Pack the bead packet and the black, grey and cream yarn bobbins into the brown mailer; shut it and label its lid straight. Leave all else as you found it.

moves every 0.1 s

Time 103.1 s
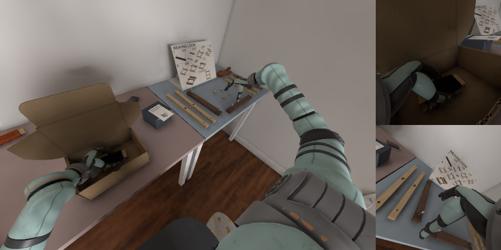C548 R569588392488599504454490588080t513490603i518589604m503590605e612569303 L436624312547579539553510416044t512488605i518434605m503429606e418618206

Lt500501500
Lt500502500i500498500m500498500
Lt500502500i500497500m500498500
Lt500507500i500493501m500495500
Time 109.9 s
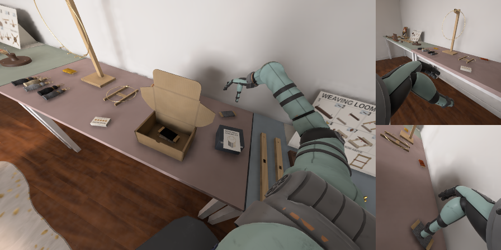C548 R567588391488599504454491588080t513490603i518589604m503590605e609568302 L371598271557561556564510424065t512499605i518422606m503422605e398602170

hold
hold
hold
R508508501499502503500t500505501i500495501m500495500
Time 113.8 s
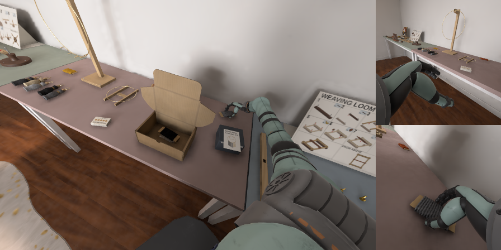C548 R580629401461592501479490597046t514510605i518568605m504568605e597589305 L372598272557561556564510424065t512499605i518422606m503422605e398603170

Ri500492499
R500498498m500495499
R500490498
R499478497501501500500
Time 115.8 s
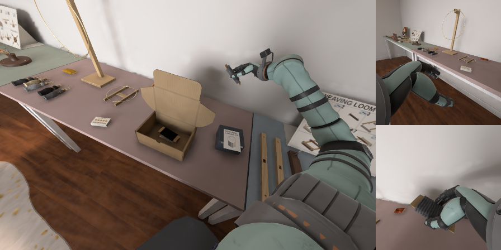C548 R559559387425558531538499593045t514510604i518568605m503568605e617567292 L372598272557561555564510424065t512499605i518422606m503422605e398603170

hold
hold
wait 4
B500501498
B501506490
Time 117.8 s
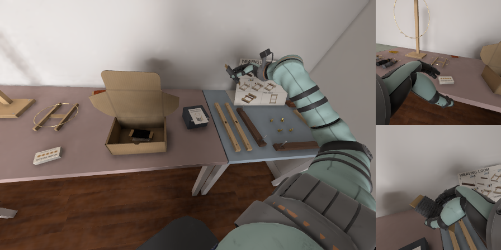C548 R559559387425558531538499593045t514510604i518568605m503568605e618567296 L372599272557560556564509424065t512499605i518422606m503422605e402603168

B508539433
B507534441
B506529450
B505524459
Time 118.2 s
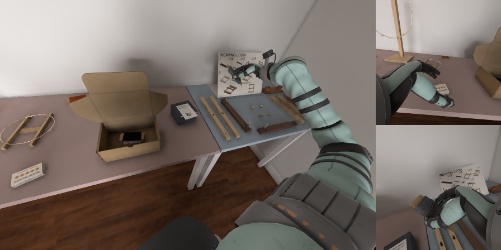C548 R561558387425558531538499593045t514510604i518568605m503568605e620568291 L374598271557560555564510424065t512499605i518422606m503422605e401603169

B503518470
B502511482
B501504492
hold
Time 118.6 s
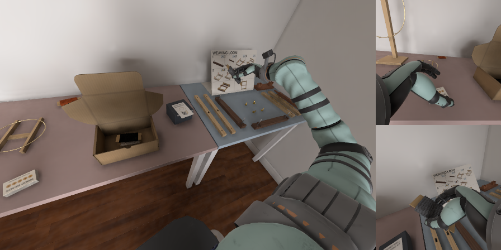C548 R561558387425558531538499593045t514510604i518568605m503568605e620568291 L374599271557560555564509424065t512499605i518422606m503422605e401602169

hold
hold
Rt500513499i499492500
hold
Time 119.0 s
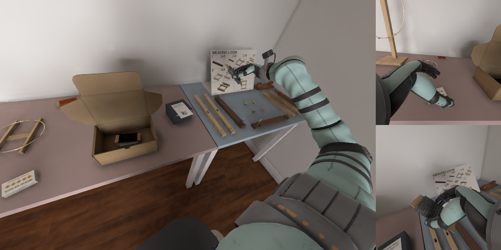C548 R561559387425558531538499593045t514510604i518568605m503568605e619568291 L374598271557561555564509424065t512499605i518422606m503422605e400602169

hold
hold
L497506503t500504500i500496500m500496500
R501499498 L491513508t500505500i500495500m500495500
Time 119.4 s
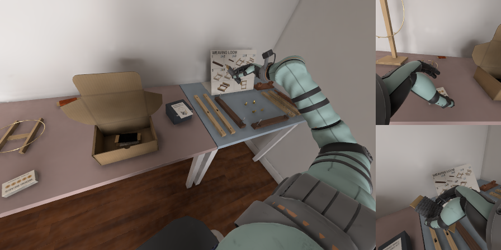C548 R561559387424558531538499593045t514510605i517568606m503568605e619568291 L372600273557560555564510424069t512502605i518420606m503421605e400603170

L485519513
L480523517
L480527519
L484527517
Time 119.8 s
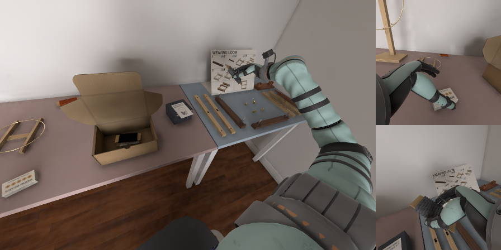C548 R561558387425558531538499593045t514510605i517568606m503568605e619568291 L364611281558560555564509423075t512504605i518417606m503418605e399605180

L492523513
L498518508500498501500
L501510503
hold
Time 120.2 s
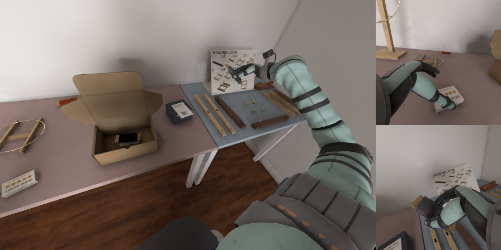C548 R561558387425558531538499593045t514510605i517568606m503568605e619568290 L363617284557561556565510424075t512504605i518417606m503418605e401607185

Rt499514498 L500500498500500500500
R500500498
hold
hold
hold
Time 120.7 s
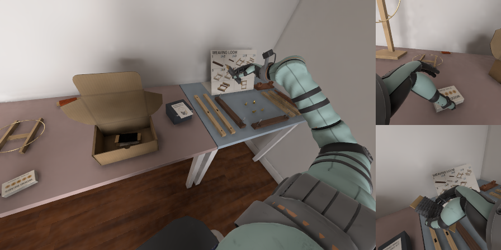C548 R561559387425558531538499593045t513510604i517568606m503568605e619568291 L363617284557561556564510424075t512504605i518417606m503418605e401607185

hold
L500499498
hold
L500500498
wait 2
L503507502
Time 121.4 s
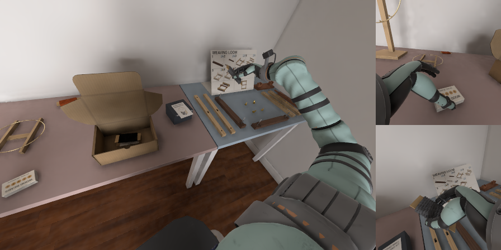C548 R561559387425558531538499593045t513510604i517568606m503568605e619568291 L363618284557561556565510424075t512504605i518417606m503418605e401607185

L506515505
L507518506
L508519506500499500500t501498500i500502500m500503500
L508519505t501493500i500508500m500509500e509508517
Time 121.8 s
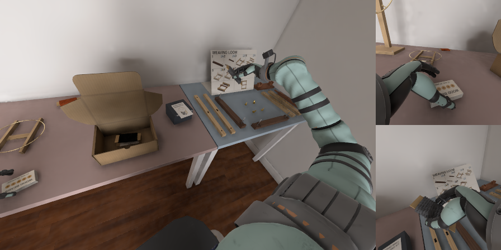C548 R561559387425558531538499593045t513510604i517568606m503568605e619568290 L366626287556560556565509425072t513503605i518419606m503419605e404610187

Rt501513499m500494499 L507516504t500490500i500511500m500512501
L504509502t500490499i500511499m500512500
Lt500491500i500511500m500512500
Lt500490500i500505500m500505500
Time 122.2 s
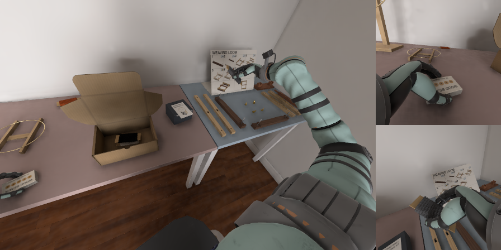C548 R561559387425558531538499593045t513510605i517568606m503568605e619568290 L367629288556561556565510425047t513492605i518432605m504432606e406612189

Lt500501500i500505500m500501500
Lt500499500i500502500m500501500
Lt500494499i499505499m500504499
Lt500487499i499506499m500505499
Li499507499
Lt501486499i500508499m500506499
hold
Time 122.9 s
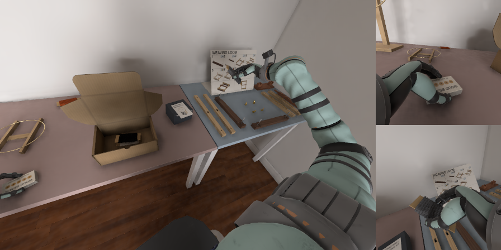C548 R561559387424558531538499593045t513510605i517568606m503568605e619568291 L367629288556561556565510425043t513490605i518436605m503433605e406612189

L500499499
L500491499i499505500m500507499
L501480500
L505470502500502500500
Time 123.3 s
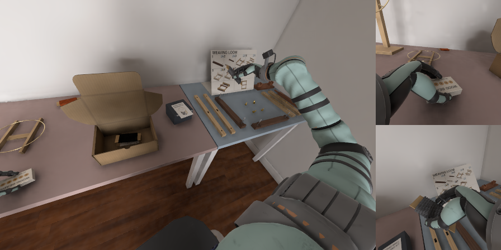C548 R561559387425558531538499593045t513510605i517568606m503568605e619568290 L367625288556561556565509425043t513490605i518437605m503433606e405611188

L511464505499504500500
L520464511499505500500
L528467517499505500500
L534472521499505501500e493494522
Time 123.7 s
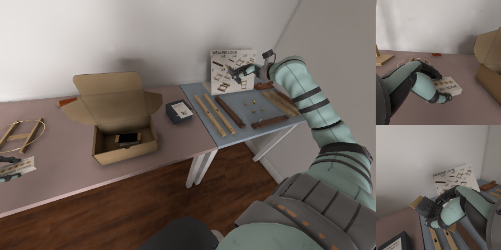C548 R561559387425558531538499593045t513510605i517568606m503568605e619568291 L377609295560562550559508420042t513490605i518437605m503433606e400606189

L538477523499504501500t499488498m501508498e496496526
Rt502514498i500493499 L540480524499504500500e499497528
L540483524499504500500e501498531
L540487525500503501500
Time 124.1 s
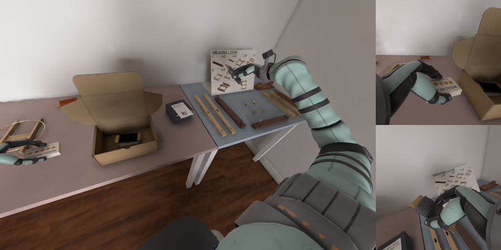C548 R561559387425558531538499593045t514510605i517568605m503568605e619568290 L395601306562564546554507416042t513490604i518437605m503433606e399605198

L541490526500503501500
L542493526500503501500
L542495525499503501500
L542496525499503501500e515501537
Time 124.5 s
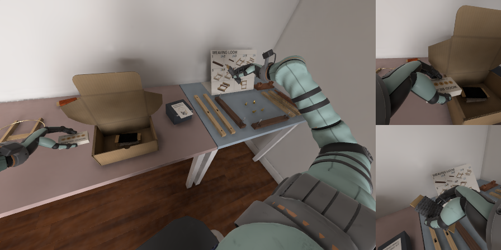C548 R561559387425558531538499593045t515510605i517568605m503568605e619568290 L413598318563566542550507414042t513490604i518437605m503433606e402606210

Rt499513498i500492499 L542498525500503502500
L543500525500503502500
L543501524500502501500
L543501522501502502500
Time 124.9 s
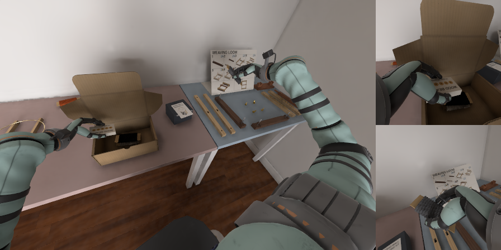C548 R561559387425558531538499593045t514510604i517568605m503568605e619568290 L430598328563567539547508412042t513490604i518437605m503433606e410607223

L542500519501502502500
L534499514500502502500
L525498508
L513499503
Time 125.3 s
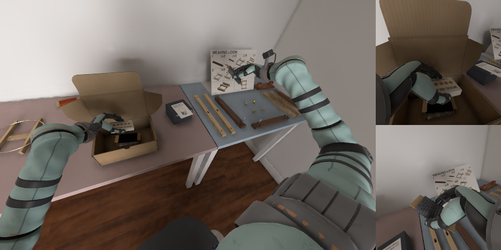C548 R561559386425558531538499593045t513510604i517568605m503568605e619568290 L446598335562569538544509411042t513490604i518437605m503433606e417606231

hold
hold
hold
hold
hold
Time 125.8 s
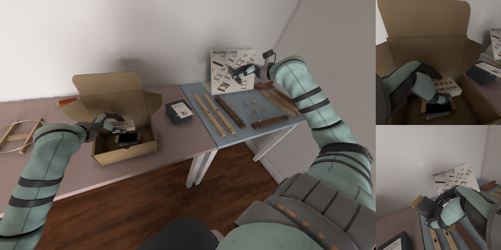C548 R561559386425558531538499593045t513510604i517568605m503568605e619568290 L446598335562569538545509411042t513490604i518437605m503433606e418606232

L499510500
L498521501
L498528502501501501500
L498531503
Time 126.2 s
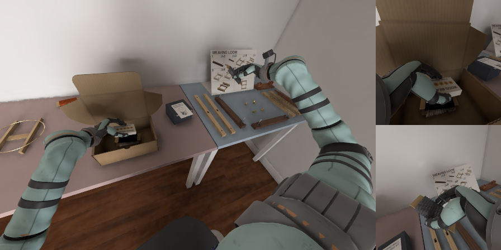C548 R561559386425558531538499593045t513510604i517568605m503568605e619568290 L445608337562569538544510411042t513490604i518437605m503433606e419609230

L498530503
L498526502
L498520500
L498513498t500491499i500503499m500506498
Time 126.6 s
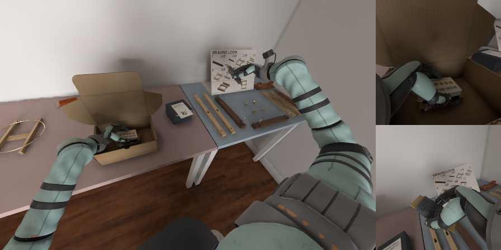C548 R561559386425558531538499593045t513510604i517568605m503568605e619568290 L444618338562569538544510411042t513490604i518437605m503433606e421611228

L499506498t500497500i500501500m500502500
Lt500501500i500499500m500499500
Lt500501500i500499500m500499500
Lt500502500i500498500m500498500
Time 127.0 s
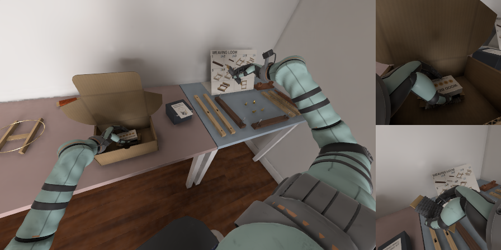C548 R561559386425558531538499593045t513510604i517568605m503568605e619568290 L444620338562569538544510411046t513492604i518436605m503431606e421611227

Lt500502500i500497500m500498500
Lt500505500i500492500m500495500
Lt500508500i499484500m500492500
Lt500506500i500488500m500493499
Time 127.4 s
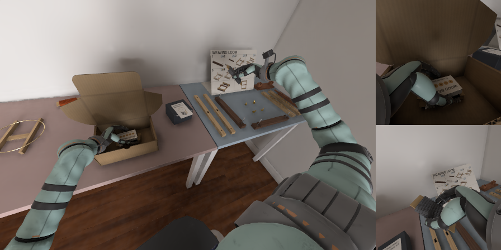C548 R561559386425558531538499593045t513510604i517568605m503568605e619568290 L444620338561569538544510411061t513498604i518424606m503425606e421611227

Lt500503500i500494500
hold
Li500501500
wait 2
R490505494500499499500 L500488498
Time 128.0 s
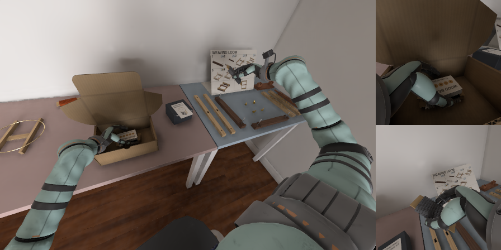C548 R561559386425558531538499593045t513510604i517568605m503568605e619568290 L444620338561569538544510411065t512499604i518423606m503422605e421611227

R479510491500498497500 L500476497
R469515487500497496500 L497468492499501500500
R463519483499497495500 L492463486498502499500
R459520480499496495500 L483467477498502498500
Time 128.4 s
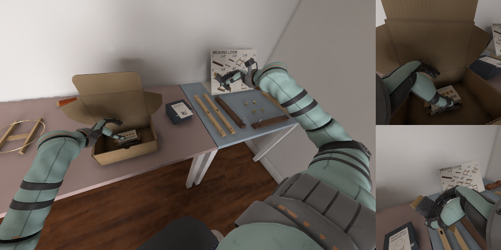C548 R546567381428563528534498594045t513510604i517568605m503568605e618567292 L441605334563569536543508410065t512499604i518423606m503422605e416608228

R458519479499496495500 L473475470499502497500
R459518477499495494500 L466484467499503497500e476493482
R460517475499495494500 L462490468498503497500e477492481
R460516474499495494500e482490526 L459495471498503497500e478490481
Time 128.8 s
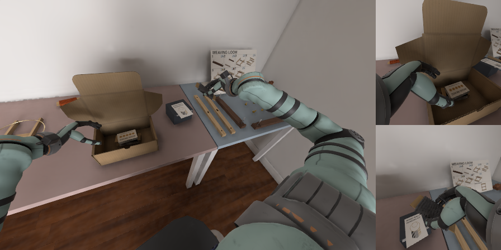C548 R528575372432570523528496596045t513510604i517568605m503568605e616563298 L426599321566567532540505408065t512499604i518423606m503422605e406605219

R460514474500495494500e478493529 L456497474498502497500e480489483
R459513474500495493500e473497532 L454499478498502497500e483489487
R459512474499496493500 L456500481499502497500
R458511475499496494500 L464500485499502497500
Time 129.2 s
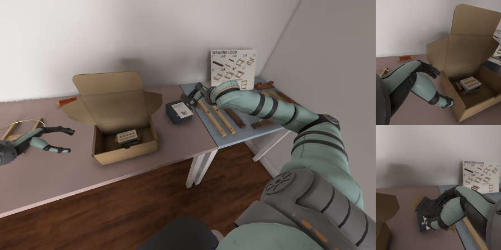C548 R509582362438577518522494597045t513510604i517568605m503568605e607561309 L407598313570565529537501407065t512499604i518423606m503422605e398601210

R458510475500495494500 L475500490
R457510475500495493500 L487500494
R456509475500495493500 L496499497500500500500
R455509476499495494500
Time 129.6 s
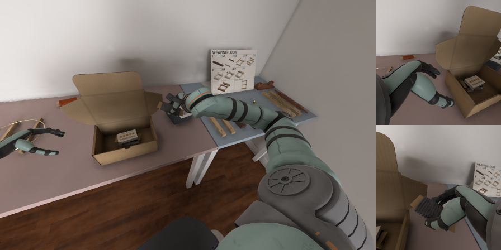C548 R493586353445582515515492599045t513510604i517568605m503568605e587570321 L402598311571565528537500407065t512499604i518423606m503422605e395599208

R455509477499495494500
R455510478500495494500
R455510479501495494500
R455510480500496494500
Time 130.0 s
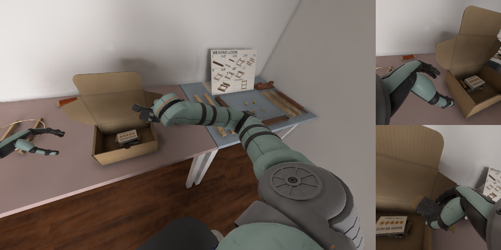C548 R473591344452587511507491599045t513510604i517568605m503568605e563578327 L402598311571565528537500407065t512499604i518423606m503422605e396599208

R455510481500496494500
R456511482500496494500
R459512483500496494500
R467510487501497496500
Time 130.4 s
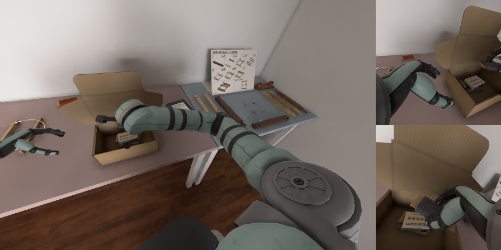C548 R453596337460591509500491600045t513510604i517568605m503568605e541581326 L403598311571565528537500407065t512499604i518423606m503422605e396599208

R477508491500498498500
R490504495500499499500
hold
hold
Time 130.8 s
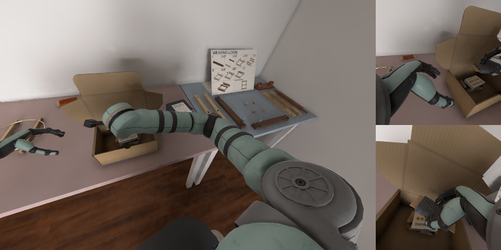C548 R446598335463592509498490599045t513510604i517568605m503568605e534581324 L403598311571565528536500407065t512499604i518423606m503422605e396599208

hold
hold
L502500499
hold
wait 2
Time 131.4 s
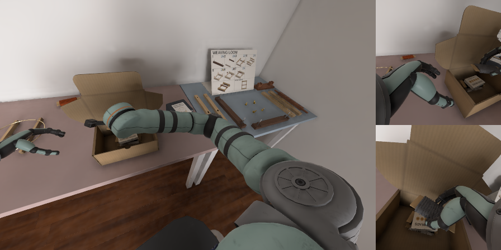C548 R447598335462592508498490599045t513510604i517568605m503568605e534581324 L403598311571564528536500407065t512499604i518423606m503422605e396599208

R501511501e501500500
R500523504e503504499
R500530505e503508497
R500532506e503509496
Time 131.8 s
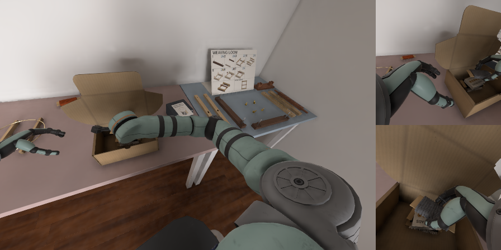C548 R446607337463592508498490599045t513510604i517568605m503568605e536583324 L403598311571564528537500407065t512499604i518423606m503422605e396599208

R500527504e501507497
R501519501t501510499i500495500m500496499
R501509500t500504500i500498500m500498500
Rt500499500i500501500m500501500
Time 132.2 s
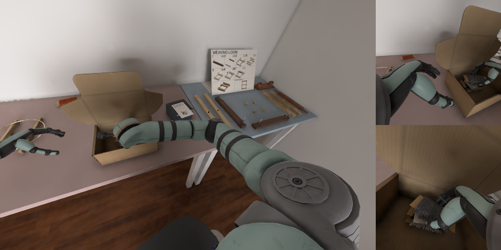C548 R446616338463592508498490599046t514509604i517568605m503568605e537586323 L403598311571565528536500407065t512499604i518423606m503422605e396599208

R502500498499500500500t500499500i500501500m500501500
Rt500498500i500502500m500502500
R501499499t500498500i500502500m500503500
Rt500495500i500505500m500506500
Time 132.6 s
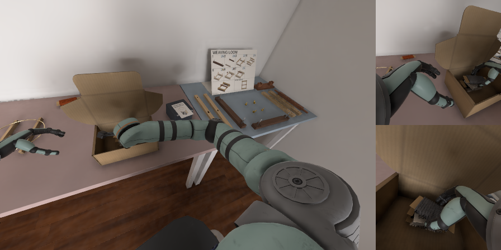C548 R446616338463592508498491600051t514507604i517571605m503571605e537586323 L403598311571565528536500407065t512499604i518423606m503422605e396599208

Rt499493500i500507500m500507500
Rt499495500m500506500
hold
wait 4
R502500499
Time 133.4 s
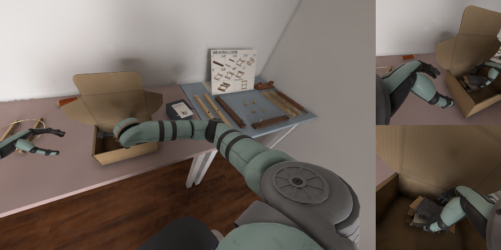C548 R445616338463592508498491600064t513501604i517577605m503578605e537586323 L403598311571564528536500407065t512499604i518423606m503422605e396599208

R503501499
R503500499
hold
hold
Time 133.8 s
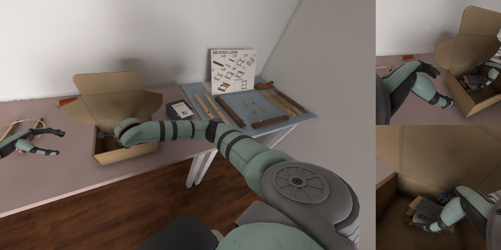C548 R446616338463592508498491600064t513501604i517577605m503578605e538586323 L403598311571564528536500407065t512499604i518423606m503422605e396599208

R501488498t500503500i500498500m500498500 L494495507t500497500i500501500m500503500
R503477498499500501500t500508500i500493500m500492500 L487489516499499500500t500492500i500507500m500508500
R517472498496500505500t500513500i500489500m500488500 L479483524t500488500i500511500m500512500
R534472499493500507500t500512500i500489500m500488500e533490510 L473479529500499500500t500488500i500511500m500512500
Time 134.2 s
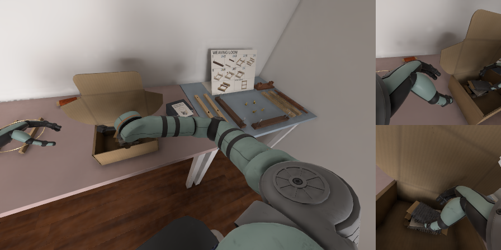C548 R447610338461592506498492600054t513506604i517573605m503573605e541584324 L398595316571565528537499407055t513495604i518427606m503427605e394593216

R545475503493500507500t500511500i500489500m500489500 L475477533t500489500i500511500m500512500
R549479506494499507500t500502500i500498500m500499500 L481477534t500498500i500501500m501500500
R550483510495498506500t500506499i500496499m500498499 L494482527501500501500t500494499i500504499m501501500
R550485514495497505500t500502500i500497500m500497500 L506488518t500498500i500504500m500503500
